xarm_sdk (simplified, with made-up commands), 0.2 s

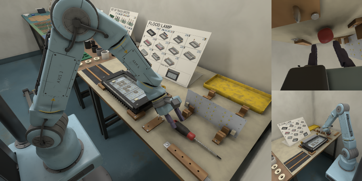R 438 -271 43, 3 -71 -70, 100 4 0, 41. Base. Camera 99 -479 499, 48 63 -61, 78 -63 -3
arm.set_servo_cartesian([437.8, -270.6, 42.8, 179.8, 45.3, 92.3])
arm.set_gripper_position(480)
base.move(0.0, 0.0, 0.0)

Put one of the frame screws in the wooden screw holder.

arm.set_servo_cartesian([437.1, -255.8, 59.5, 179.8, 43.7, 86.8])
arm.set_gripper_position(185)
base.move(0.0, 0.2, 0.0)
